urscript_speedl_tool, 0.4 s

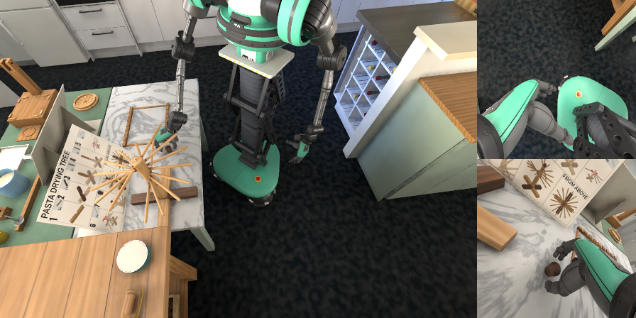R -397 928 658, -1 100 -1, -99 -1 -11, 54, tips 15 12 124, 23 81 125, 6 82 125, -10 40 66, -22 39 60. L 264 1061 710, -51 72 47, -19 -62 76, 96, tips 15 12 123, 21 -106 124, 4 -106 125, -13 -107 122, -28 -104 102. Base. Camera 1718, -3 85 53, 100 3 0

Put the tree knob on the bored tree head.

speedl(in_tool([0.000, 0.000, 0.000, 0.00, 0.00, 0.00]), a=5) # right
rq_move(175) # right
set_thumb([0.000, 0.031, 0.000]) # right
set_index([0.000, -0.033, 0.000]) # right
set_middle([0.000, -0.032, 0.000]) # right
set_ring([0.000, 0.000, 0.000]) # right
set_little([0.000, 0.000, 0.000]) # right
speedl(in_tool([0.000, 0.000, 0.000, 0.00, 0.00, 0.00]), a=5) # left
rq_move(0) # left
set_thumb([0.000, 0.000, 0.000]) # left
set_index([0.000, 0.000, 0.000]) # left
set_middle([0.000, 0.000, 0.000]) # left
set_ring([0.000, 0.000, 0.000]) # left
set_little([0.000, 0.000, 0.000]) # left
set_base([0.000, 0.000, 0.000])
